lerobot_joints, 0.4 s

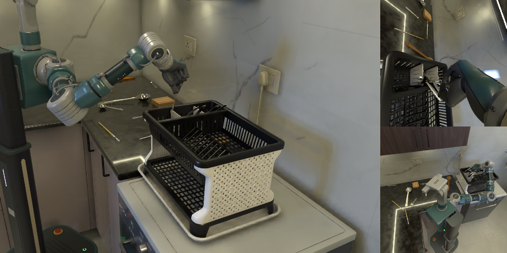R joints 95 126 -58 89 113 -87 -67, 194 -645 356, 24 -35 -91, 88 46 6, 0, tips 18 35 107, 19 54 109, 7 44 65, -10 42 58, -21 41 53. Torso joints 716. Base. Camera -766 -1356 761, 75 52 -41, 58 -81 4
{"j1.pos": 95.3, "j2.pos": 126.0, "j3.pos": -58.3, "j4.pos": 88.8, "j5.pos": 112.6, "j6.pos": -87.0, "j7.pos": -66.9, "grip.pos": 0, "thumb_x.pos": 17.7, "thumb_y.pos": 34.6, "thumb_z.pos": 107.0, "index_x.pos": 18.7, "index_y.pos": 53.6, "index_z.pos": 108.9, "middle_x.pos": 6.7, "middle_y.pos": 44.3, "middle_z.pos": 65.1, "ring_x.pos": -10.0, "ring_y.pos": 42.3, "ring_z.pos": 58.0, "little_x.pos": -21.3, "little_y.pos": 40.8, "little_z.pos": 52.6, "t1.pos": 715.9, "forward.pos": 0.0, "left.pos": 0.0, "turn_left.pos": 0.0}

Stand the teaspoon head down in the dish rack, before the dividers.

{"j1.pos": 100.7, "j2.pos": 129.9, "j3.pos": -70.1, "j4.pos": 92.4, "j5.pos": 111.9, "j6.pos": -80.3, "j7.pos": -71.2, "grip.pos": 0, "thumb_x.pos": 18.7, "thumb_y.pos": 39.8, "thumb_z.pos": 104.5, "index_x.pos": 19.4, "index_y.pos": 48.9, "index_z.pos": 106.4, "middle_x.pos": 6.6, "middle_y.pos": 44.3, "middle_z.pos": 65.6, "ring_x.pos": -10.1, "ring_y.pos": 42.4, "ring_z.pos": 58.2, "little_x.pos": -20.9, "little_y.pos": 40.9, "little_z.pos": 52.5, "t1.pos": 716.0, "forward.pos": -0.1, "left.pos": 0.0, "turn_left.pos": 0.0}
